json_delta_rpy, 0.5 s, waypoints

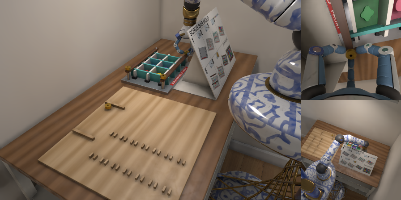R 513 -305 67, 1 1 -100, 74 -68 0, 29, tips 0 -22 133, 20 11 133, -19 11 133. Base. Camera 170 684 522, 40 -70 -59, -87 -48 -2

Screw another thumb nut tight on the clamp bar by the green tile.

{"arm": {"position": {"x": 0.3, "y": -0.7, "z": 0.1}, "rotation": {"roll": -0.2, "pitch": 0.0, "yaw": 35.1}, "grip": 0.04, "thumb": {"thumb_x": 0.0, "thumb_y": 1.8, "thumb_z": 0.2}, "index": {"index_x": -7.4, "index_y": -4.4, "index_z": 0.2}, "middle": {"middle_x": 4.0, "middle_y": -3.0, "middle_z": 0.0}}, "base": {"forward": 0.0, "left": 0.1, "turn_left": 0.0}}
